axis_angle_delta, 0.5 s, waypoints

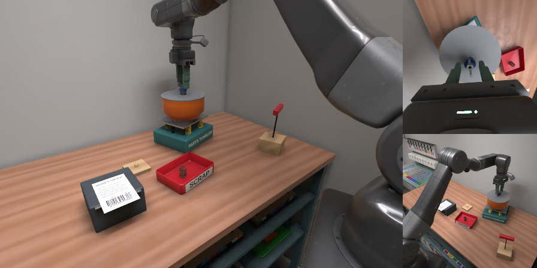R 691 -289 235, 0 0 -100, -90 44 0, 43. Base. Camera 183 348 402, 50 -76 -42, -83 -56 0

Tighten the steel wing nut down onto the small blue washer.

position: 1.7 1.0 0.0; rotation: -0.14 -0.05 0.99 3.5; gripper: 4.4
base: 0.0 0.0 0.0
